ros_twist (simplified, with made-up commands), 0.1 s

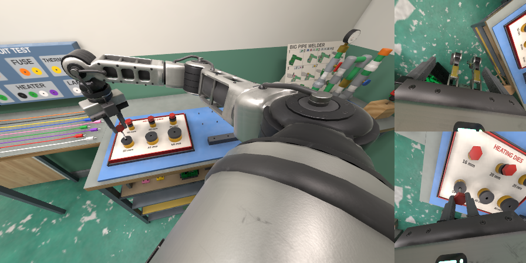R 516 -170 887, -1 0 -100, -11 -99 0, 24. L 360 136 1057, 0 0 -100, 0 -100 0, 110. Base. Head -53 46. Camera 88 -65 1215, 42 -56 -72, -80 -60 0

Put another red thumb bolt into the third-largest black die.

right_twist: {linear: {x: 0.001, y: 0.002, z: -0.028}, angular: {x: 0.00, y: 0.00, z: 0.00}}
right_gripper: {position: 0.001}
left_twist: {linear: {x: 0.000, y: 0.000, z: 0.000}, angular: {x: 0.00, y: 0.00, z: 0.00}}
left_gripper: {position: 0.110}
cmd_vel: {linear: {x: 0.000, y: 0.000}, angular: {z: 0.00}}
head: {pan: 0.00, tilt: 0.00}
